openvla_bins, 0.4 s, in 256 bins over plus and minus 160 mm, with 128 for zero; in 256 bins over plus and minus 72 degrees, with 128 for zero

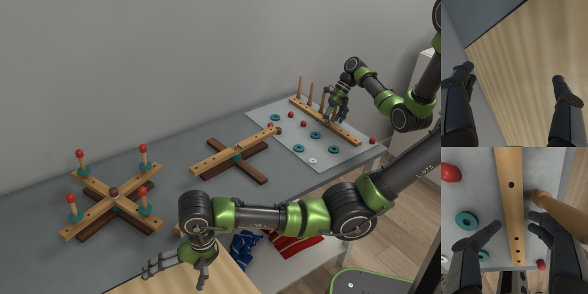R 475 -110 1746, 0 79 61, 83 -34 44, 43, tips 0 -31 146, 12 30 147, -12 30 147. L -113 322 1017, -53 70 48, 84 36 40, 126, tips 0 75 145, 12 -74 147, -12 -74 147. Base. Camera 1033, 1 -79 -62

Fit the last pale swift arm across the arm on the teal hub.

127 136 134 128 128 128 88 128 128 128 128 128 128 128 128 128 128 128 128 128 128 128 255 128 128 128 128 128 128 128 128 128 128 128 128
